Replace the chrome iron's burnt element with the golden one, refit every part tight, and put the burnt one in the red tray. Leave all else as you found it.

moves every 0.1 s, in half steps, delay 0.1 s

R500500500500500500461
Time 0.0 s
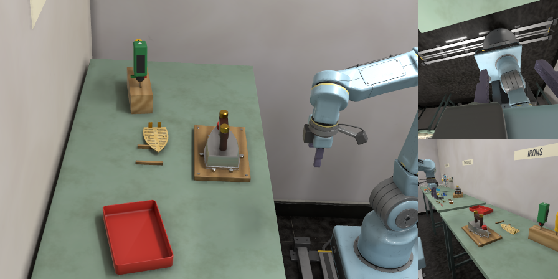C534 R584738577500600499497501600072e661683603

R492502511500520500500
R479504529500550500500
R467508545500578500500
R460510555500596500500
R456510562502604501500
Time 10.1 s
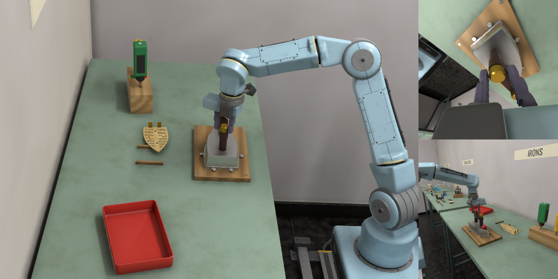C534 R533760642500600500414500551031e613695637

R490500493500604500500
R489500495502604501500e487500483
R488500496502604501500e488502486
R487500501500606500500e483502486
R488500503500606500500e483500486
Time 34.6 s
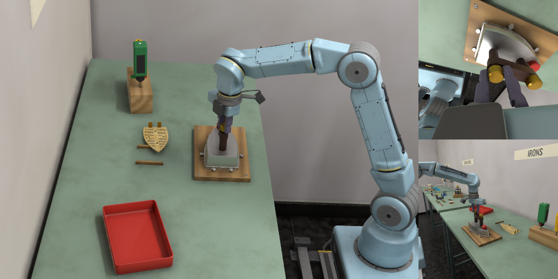C534 R532760642500600500430500572023e609692622

R506500509500400500500
R505500511498398499500
R502500511498400499500
R499500512500400500500
R497500510500400500500
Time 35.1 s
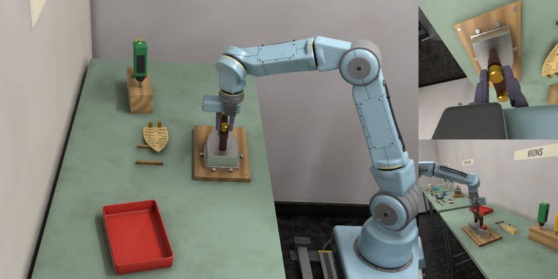C534 R533760644500600499400500494023e611692625

R496500509500400500500
R494500508500406500500
R495500506500434500500e501508526
R496502502498462499500e504514540
R496502499498474499500e507520559
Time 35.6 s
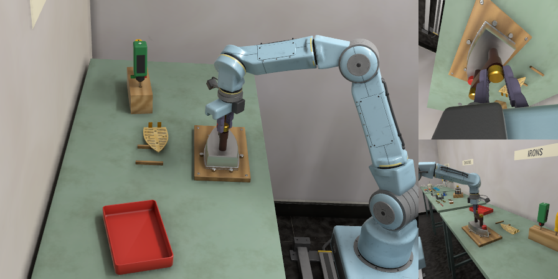C534 R532760646500600500433500426023e611694631

R496502499500478500500e509528570
R496502499500476500500e506538581
R496500499500480500500e504538574
R497496500e502526546
R498492499e500512517
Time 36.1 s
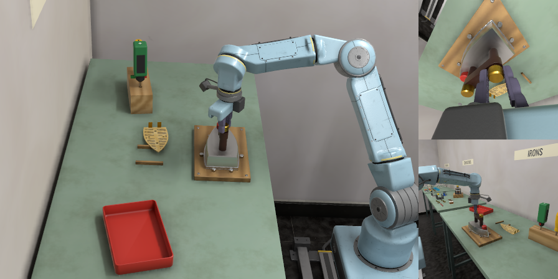C534 R532759647500600500450500413023e613703651

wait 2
R498500499
hold
R498494499499506502500
R498476499499520502500
R494470498500542500500
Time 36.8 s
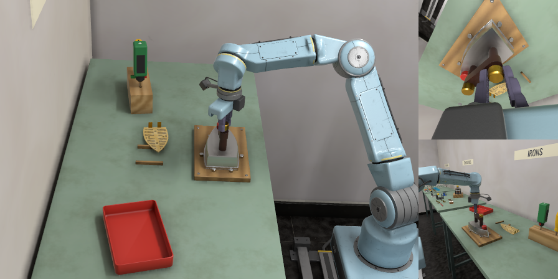C534 R532758647500600499446499416023e613702650

R479488495500568500500
R467508491502588501500
R461520489502596501500e462510488
R459526488500596500500e459516492
R457530491500596500500e455518490
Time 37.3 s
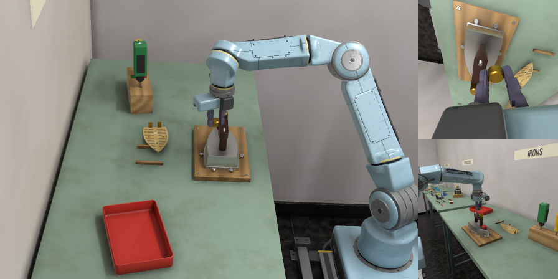C534 R525757645500600500407500464023e607703646

R457528488502596501500e458518487
R458528487502596501500
R458530487500596500500
R458528490502596501500
R458528490502596501500
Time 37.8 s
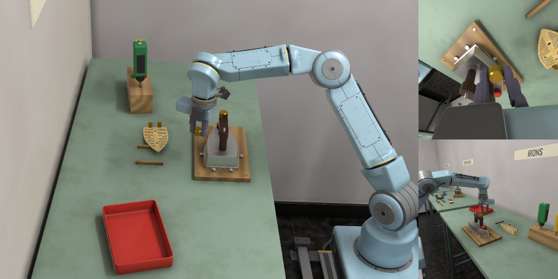C534 R512766641500600500420501560023e593709641

R459530488500596500500
R461532489500594500500e462526488
R463536490502596501500e463526490
R469546492502594501500
R476556492502588501500
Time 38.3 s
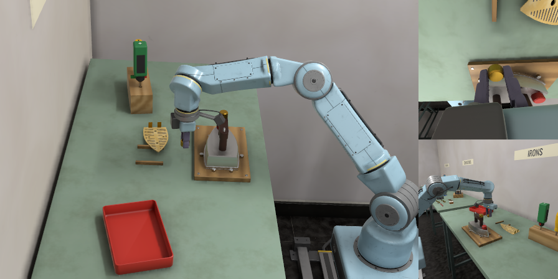C534 R503774639500600500489500599023e584714638

R485566497500558500500
R494572498500526500500
R498556499500510500500
R500532500499504502510
R502512501499500502509
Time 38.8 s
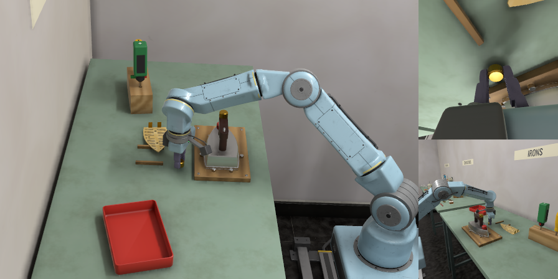C534 R499791638501600500534500594023e578720638

hold
hold
hold
hold
R500470497501506498500
R500442497501518498500
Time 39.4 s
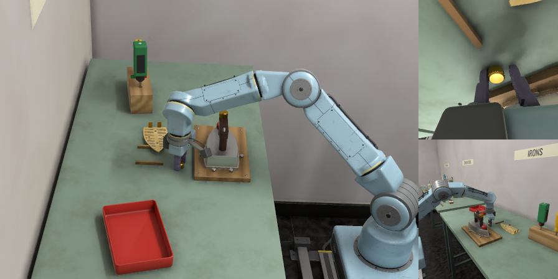C534 R499792638500600499535501594033e578720638

R506432502502552501500e516476484
R512442511500586500500
R517446514500602500500
R518450513500604500500
R523454516502606501500
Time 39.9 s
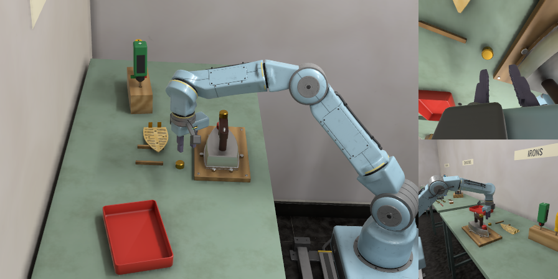C534 R502775640500600500586500551033e582714633

R526460521502604501500e524474488
R531466525500604500500e527474493
R535470530500606500500e529474491
R537472527500604500500
R541472529500604500500
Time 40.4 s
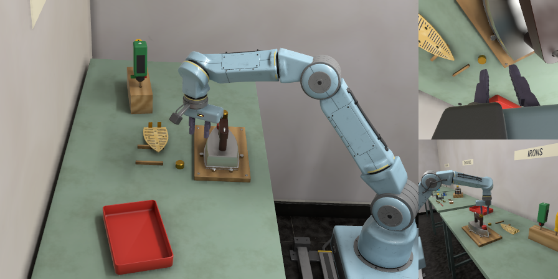C534 R511764647500600500584500446033e590705628

R539474531500604500500
R539476531500604500500
R539474531502606501500
R538472530502606501500e526482491
R538474530500606500500
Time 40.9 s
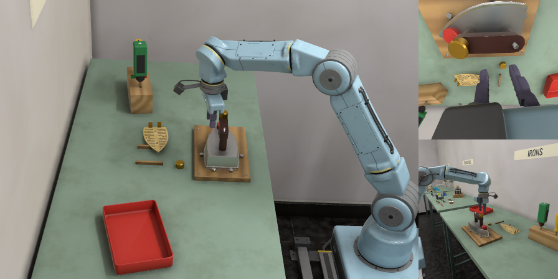C534 R521758654500600500510500401033e596700625

R541474532500606500500
R539474528500604500500
R537476527500600500500
R526488521500570500500
R516502512500540500500e493498475
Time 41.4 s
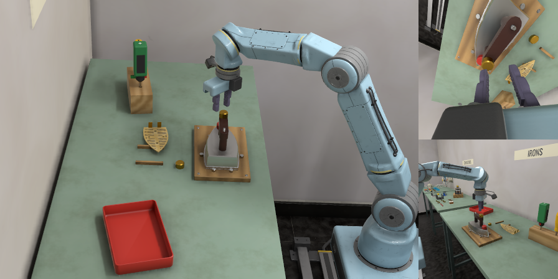C534 R531751662500600499425499434033e601696622

R510510507501526498500e478502459
R506508505503524500500e474506457
R507504507502518501500e481506469
hold
hold
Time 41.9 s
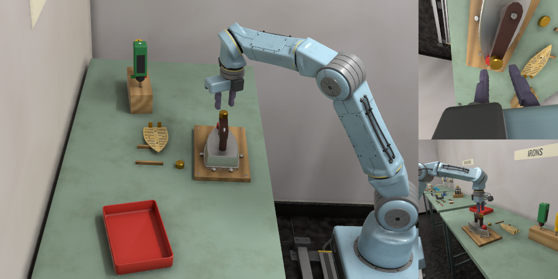C534 R533752664500600500412500453033e597697614

hold
R500504500
R498522499
R497538500
R494538501
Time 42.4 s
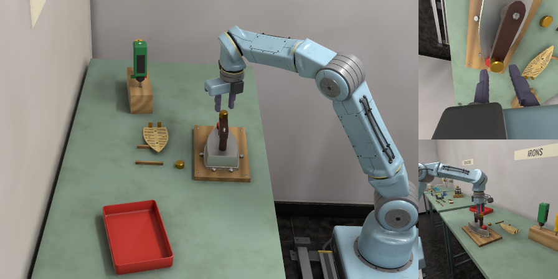C534 R533756664500600500412500452033e597697613

R496528499
R497514498
hold
hold
R498500499500500500467
hold
